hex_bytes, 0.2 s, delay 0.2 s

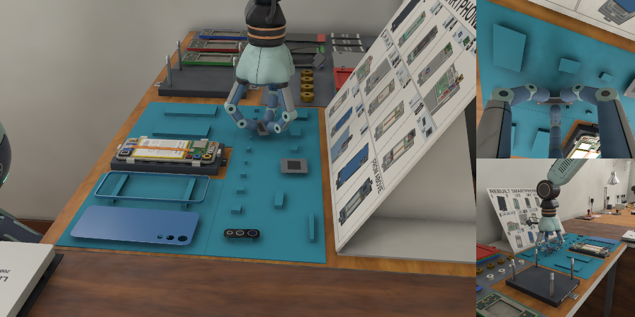R 43 390 833, 0 100 -1, -34 -1 -94, 21, tips 0 -19 132, 15 8 132, -17 9 133. Base. Camera 399, 0 47 88, 100 0 0

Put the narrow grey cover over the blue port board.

7148D77A57FF7FE868E14800800800800800800800800800800800800
